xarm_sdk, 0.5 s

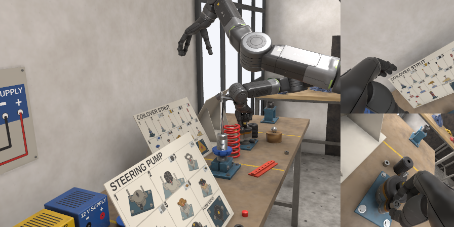R 529 -281 108, -1 0 -100, 2 -100 0, 7, tips 12 31 124, 15 61 126, 7 45 62, -10 43 56, -22 42 51. L 615 47 502, 0 0 -100, -100 0 0, 96, tips 15 12 123, 21 -106 124, 4 -106 125, -13 -107 122, -28 -104 102. Base. Camera 78 1254 567, 47 -85 -23, -88 -48 -5
right.set_servo_cartesian([528.6, -281.0, 108.5, -179.8, 0.4, 1.3])
right.set_gripper_position(63)
right.move_thumb(12.5, 31.0, 124.0)
right.move_index(15.4, 61.4, 125.6)
right.move_middle(6.6, 45.0, 62.4)
right.move_ring(-10.0, 43.4, 55.5)
right.move_little(-22.1, 42.2, 50.7)
left.set_servo_cartesian([614.6, 46.6, 501.5, 179.9, 0.1, -89.9])
left.set_gripper_position(850)
left.move_thumb(15.1, 12.0, 123.1)
left.move_index(21.1, -105.7, 124.2)
left.move_middle(4.0, -106.2, 125.3)
left.move_ring(-12.5, -106.9, 121.5)
left.move_little(-28.1, -104.4, 102.2)
base.move(0.0, 0.0, 0.0)

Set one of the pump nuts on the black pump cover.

right.set_servo_cartesian([528.7, -280.2, 110.1, -179.9, 0.1, 47.2])
right.set_gripper_position(113)
right.move_thumb(12.5, 28.0, 124.0)
right.move_index(15.4, 65.0, 124.5)
right.move_middle(6.6, 45.0, 64.5)
right.move_ring(-10.0, 42.4, 56.5)
right.move_little(-22.1, 41.2, 51.7)
left.set_servo_cartesian([614.2, 47.2, 501.6, 179.9, 0.1, -89.9])
base.move(0.0, -0.1, 0.0)
